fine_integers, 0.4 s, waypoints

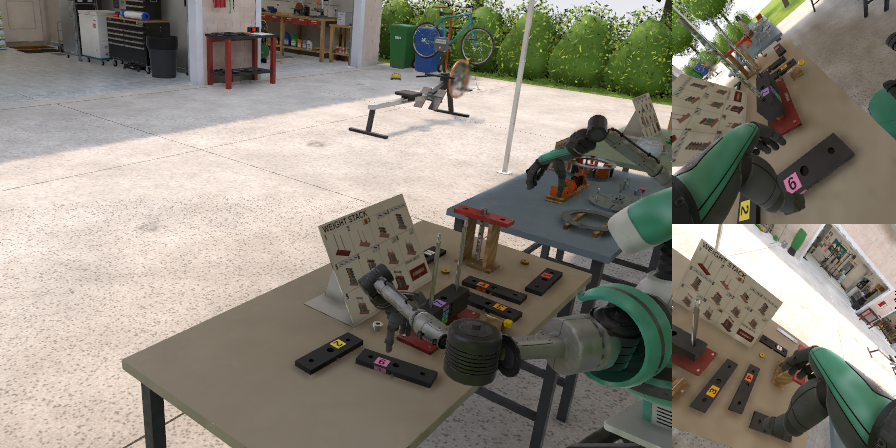R 561 -220 383, 1 0 -100, 98 18 1, 73, tips 15 3 125, 21 90 126, 4 91 126, -13 91 122, -28 92 108. L 508 348 98, -4 -1 -100, -38 93 0, 76, tips 15 -1 125, 21 -93 126, 4 -93 125, -12 -93 121, -28 -94 107. Base. Camera -435 1266 907, 74 -56 -37, -58 -81 5
56143,-21959,38258,20094,24050,37,7264,1472,270,12464,2056,8998,12555,413,9070,12560,-1300,9092,12179,-2753,9203,10818,50801,34796,9821,5981,-30464,66,7618,1486,-143,12457,2090,-9264,12569,414,-9257,12534,-1239,-9333,12150,-2802,-9431,10732,0,0,0

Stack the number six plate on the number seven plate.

56145,-21994,38252,20097,24051,41,7247,1479,281,12467,2058,9051,12559,379,9101,12564,-1297,9109,12178,-2751,9203,10862,50956,34290,7281,5982,-30464,60,7278,1588,-176,12457,2089,-9298,12570,315,-9201,12535,-1239,-8933,12150,-2802,-9108,10842,12,-3,-6
